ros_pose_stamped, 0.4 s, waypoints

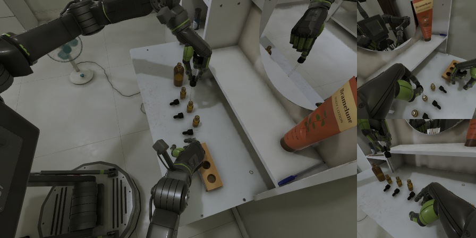R 499 55 55, -19 64 -74, 96 29 0, 17, tips 15 24 124, 15 69 125, 6 43 74, -10 40 66, -22 39 60. L 565 215 193, -13 -33 -93, -94 34 1, 0, tips 15 -38 124, 17 -57 125, 7 -44 69, -10 -41 62, -22 -40 56. Base. Camera 428 -161 594, 13 50 -86, 98 -19 4
right_pose: {position: {x: 0.4992, y: 0.0550, z: 0.0553}, orientation: {x: -0.557, y: -0.750, z: -0.214, w: 0.286}}
right_gripper: {position: 0.0173}
right_thumb: {thumb_x: 0.0147, thumb_y: 0.0239, thumb_z: 0.1242}
right_index: {index_x: 0.0152, index_y: 0.0688, index_z: 0.1250}
right_middle: {middle_x: 0.0064, middle_y: 0.0435, middle_z: 0.0743}
right_ring: {ring_x: -0.0099, ring_y: 0.0403, ring_z: 0.0663}
right_little: {little_x: -0.0216, little_y: 0.0392, little_z: 0.0601}
left_pose: {position: {x: 0.5647, y: 0.2150, z: 0.1931}, orientation: {x: 0.564, y: -0.805, z: 0.102, w: 0.150}}
left_gripper: {position: 0.0000}
left_thumb: {thumb_x: 0.0150, thumb_y: -0.0381, thumb_z: 0.1240}
left_index: {index_x: 0.0165, index_y: -0.0565, index_z: 0.1249}
left_middle: {middle_x: 0.0066, middle_y: -0.0437, middle_z: 0.0695}
left_ring: {ring_x: -0.0104, ring_y: -0.0411, ring_z: 0.0615}
left_little: {little_x: -0.0217, little_y: -0.0403, little_z: 0.0557}
base: {forward: 0.0000, left: 0.0000, turn_left: 0.000}

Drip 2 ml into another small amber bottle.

right_pose: {position: {x: 0.4994, y: 0.0549, z: 0.0551}, orientation: {x: -0.557, y: -0.750, z: -0.214, w: 0.286}}
right_thumb: {thumb_x: 0.0148, thumb_y: 0.0237, thumb_z: 0.1242}
right_index: {index_x: 0.0151, index_y: 0.0691, index_z: 0.1250}
right_middle: {middle_x: 0.0064, middle_y: 0.0435, middle_z: 0.0744}
right_ring: {ring_x: -0.0099, ring_y: 0.0403, ring_z: 0.0664}
right_little: {little_x: -0.0214, little_y: 0.0392, little_z: 0.0601}
left_pose: {position: {x: 0.5693, y: 0.2163, z: 0.1848}, orientation: {x: 0.566, y: -0.804, z: 0.096, w: 0.154}}
left_thumb: {thumb_x: 0.0156, thumb_y: -0.0414, thumb_z: 0.1231}
left_index: {index_x: 0.0170, index_y: -0.0532, index_z: 0.1238}
left_middle: {middle_x: 0.0066, middle_y: -0.0436, middle_z: 0.0694}
left_ring: {ring_x: -0.0105, ring_y: -0.0411, ring_z: 0.0614}
left_little: {little_x: -0.0213, little_y: -0.0403, little_z: 0.0556}
